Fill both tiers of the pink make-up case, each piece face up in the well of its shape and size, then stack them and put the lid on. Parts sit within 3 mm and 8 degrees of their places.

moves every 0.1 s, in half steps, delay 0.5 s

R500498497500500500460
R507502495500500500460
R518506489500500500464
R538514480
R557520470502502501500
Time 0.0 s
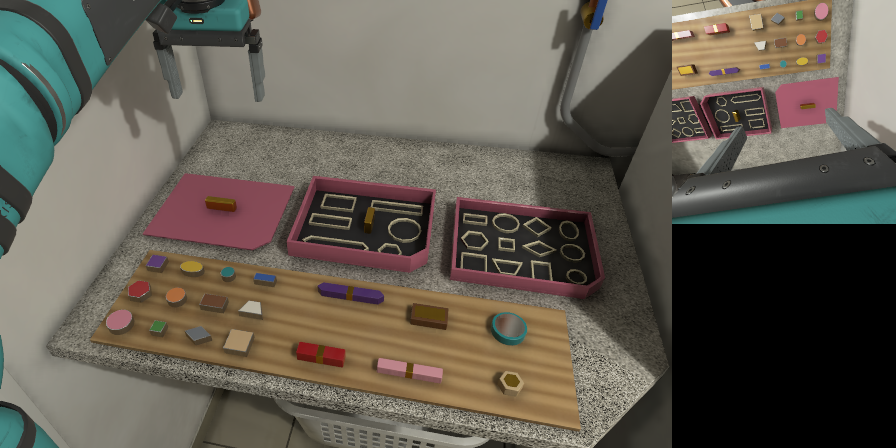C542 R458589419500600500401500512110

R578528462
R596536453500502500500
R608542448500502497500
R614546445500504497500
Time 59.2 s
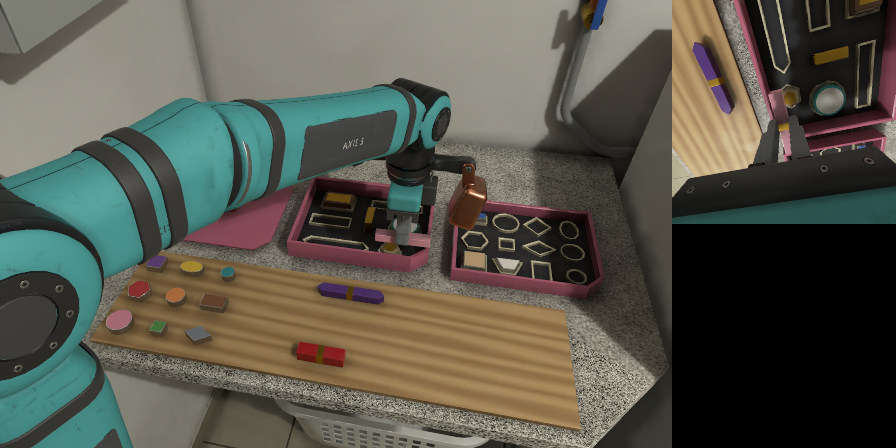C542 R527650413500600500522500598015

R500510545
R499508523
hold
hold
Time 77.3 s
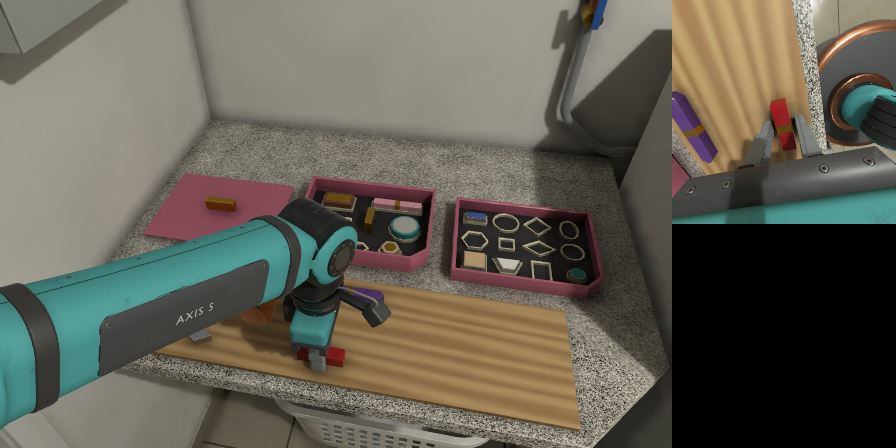C542 R493663359500600500477500403021

R502440523
R502440552
R504450588
R504470617
R507484633
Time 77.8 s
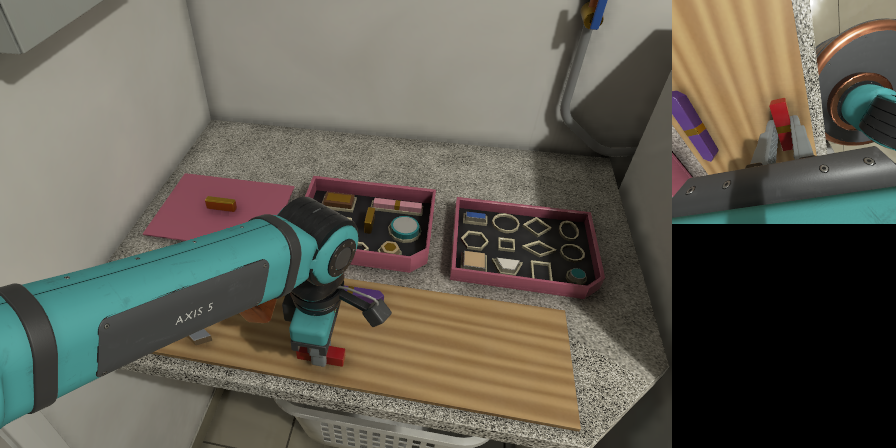C542 R493661359500600500477500403019

R506494637
R506498637
R505498639
R506498640
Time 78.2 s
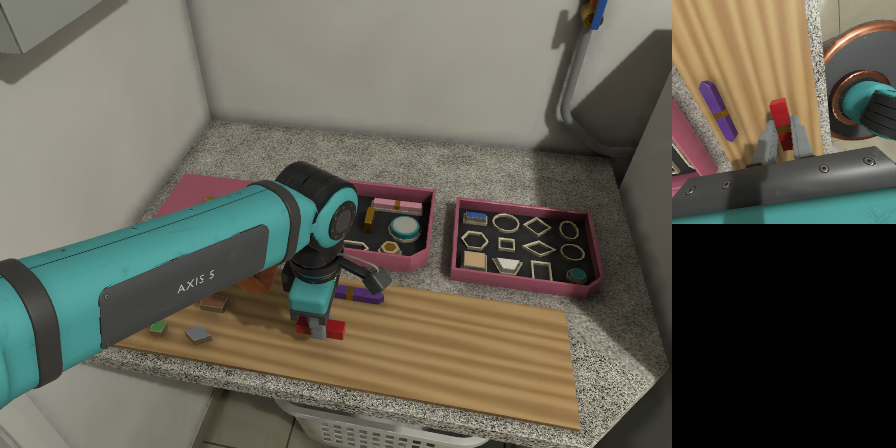C542 R493651369500600500477500403019

R506500640
R506500637
R505502629
R504504615
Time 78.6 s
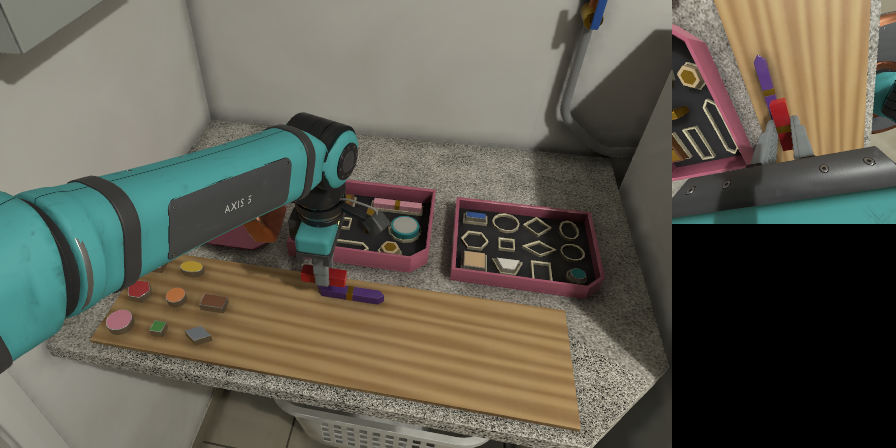C542 R494650390500600500477500403019

R504508590
R503510564
R501510535
R500506516
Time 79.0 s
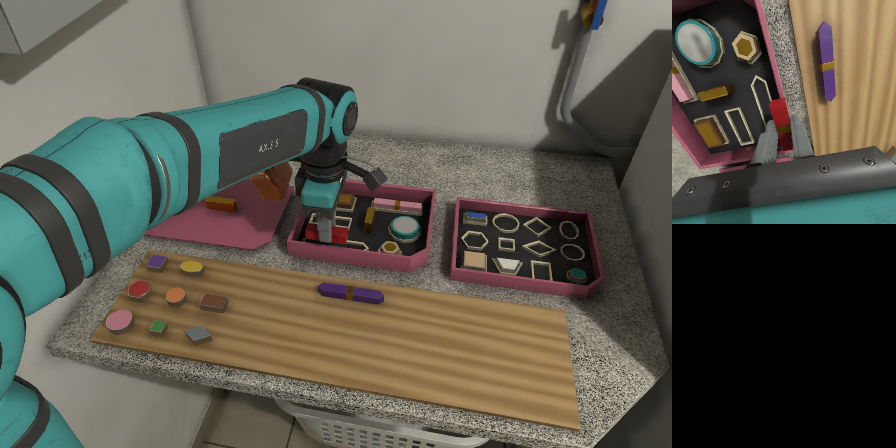C542 R495650414500600500477500403019

hold
hold
R498498499
hold
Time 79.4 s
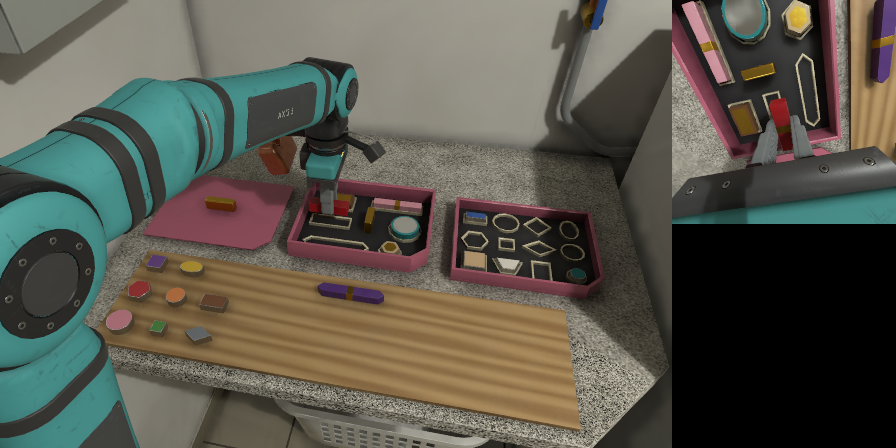C542 R496652432500600500477500403019

hold
R498510499
R500522500
R500528500
R501526498
R500522497
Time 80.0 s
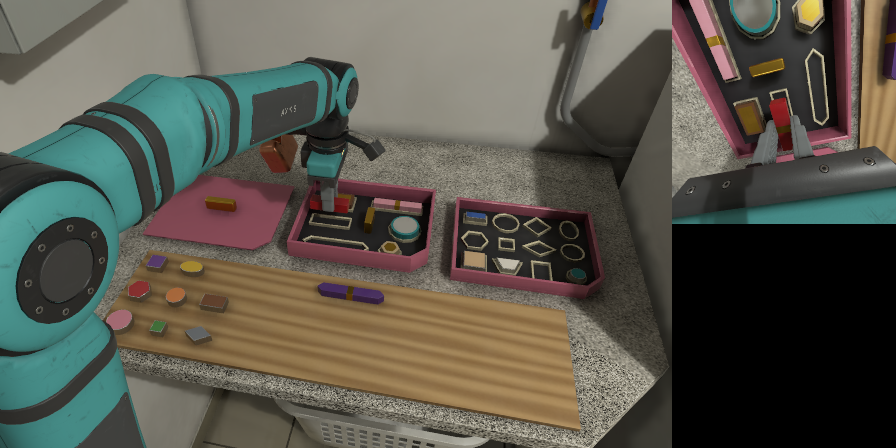C542 R496653433500600500477500403019

R500520497
R498518499
R498514499
R498510499
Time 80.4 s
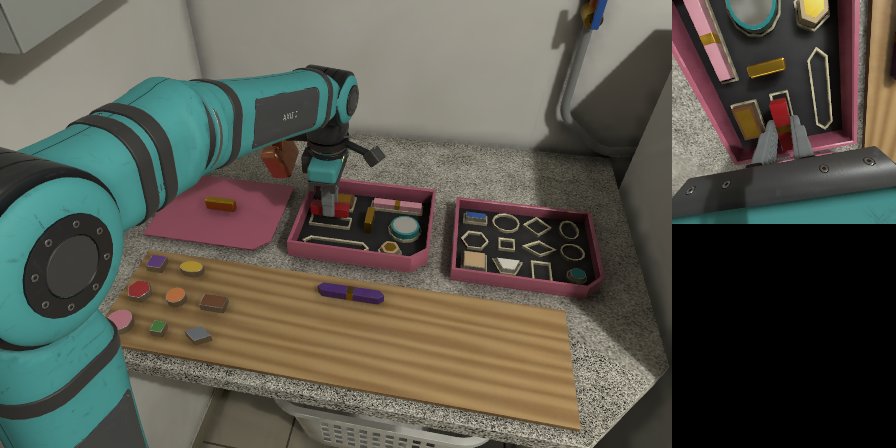C542 R497657433500600500477500403019

R498508499
hold
hold
hold
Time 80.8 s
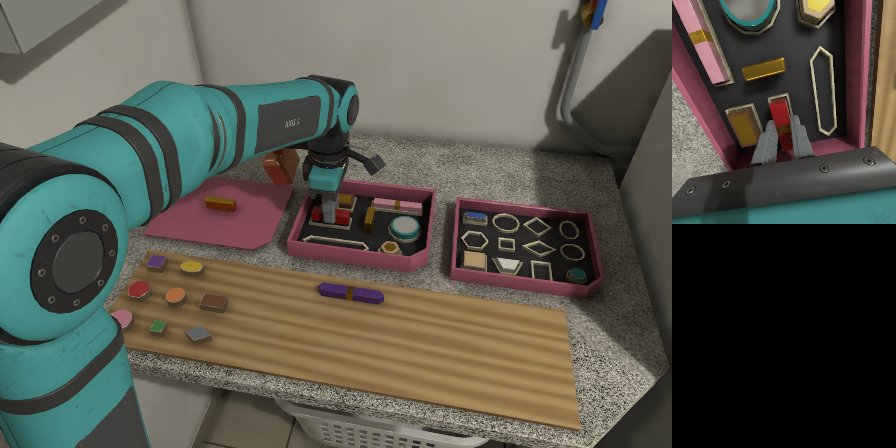C542 R497661433500600500477500403019

R498498499500500500510
R498498499500500500507
hold
hold
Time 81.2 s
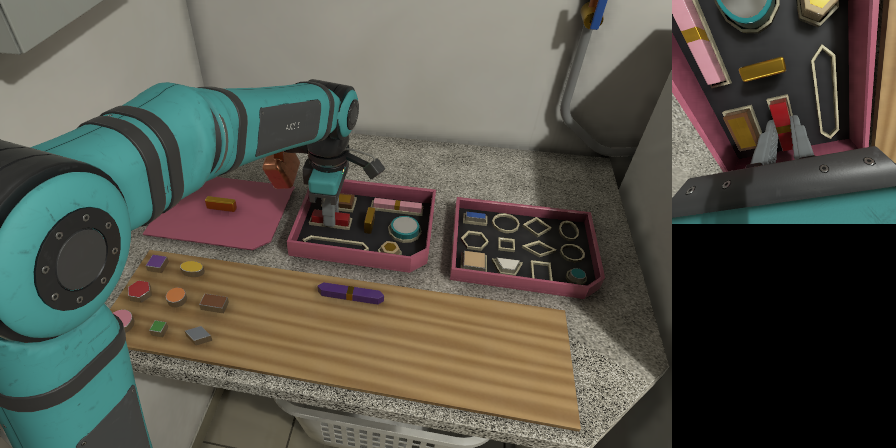C542 R497662433500600500477500403019

R498492499
R498484499
R498470499
R498458499
R491454489
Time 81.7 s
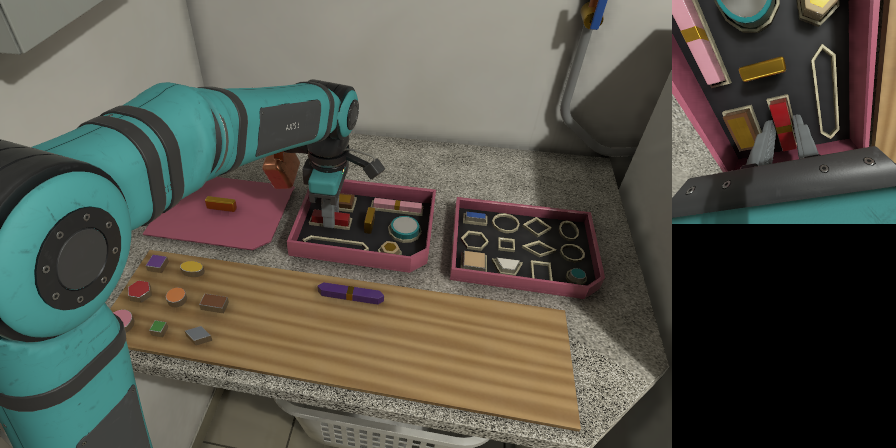C542 R497662433500600500477500403026

R475458473
R452468451
R433478431
R420488418500500500510
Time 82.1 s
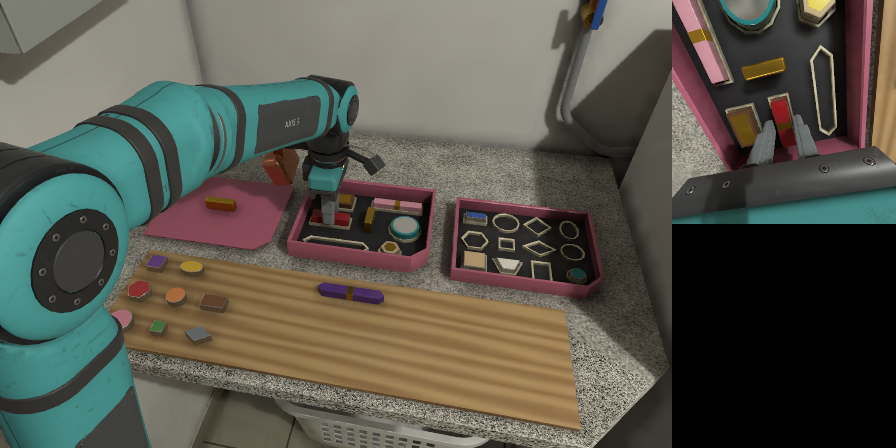C542 R497658433500600500477500403026

R414492413
R413496411
R413496411
R413498411
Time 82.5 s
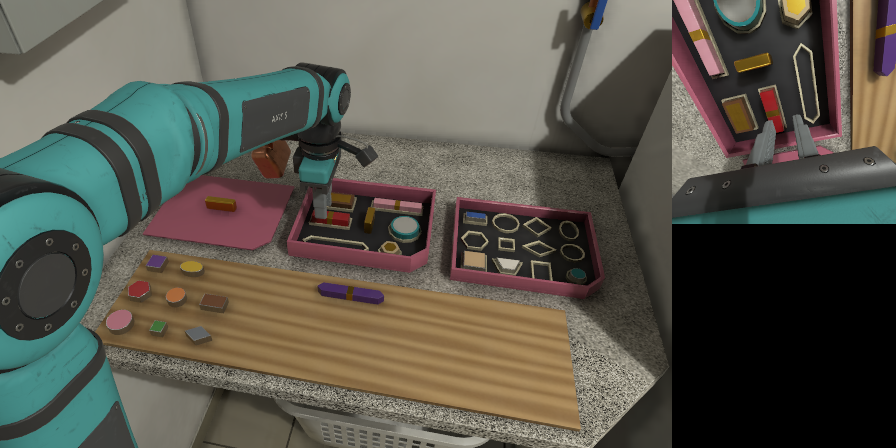C542 R490653427500600500477500403026

R413498411
R413498411
R413500411
R417502415
